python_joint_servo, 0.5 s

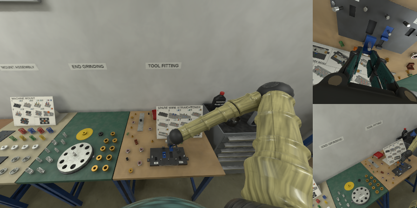R joints 110 57 39 138 -137 -66 -70, 551 -271 1000, 42 -11 -90, 26 97 0, 23. Torso joints 835. Base. Head -17 36. Camera 131 -27 1700, 78 -24 -58, -29 -96 0
arm.servo_j([1.927, 0.988, 0.674, 2.417, -2.398, -1.147, -1.221])
arm.gripper.move(0.023)
torso.move(0.835)
base.move(0.000, 0.000, 0.000)
head.move(-0.299, 0.621)

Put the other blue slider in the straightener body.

arm.servo_j([1.930, 0.990, 0.673, 2.421, -2.398, -1.150, -1.220])
arm.gripper.move(0.013)
base.move(-0.018, 0.000, 0.000)
head.move(-0.296, 0.621)
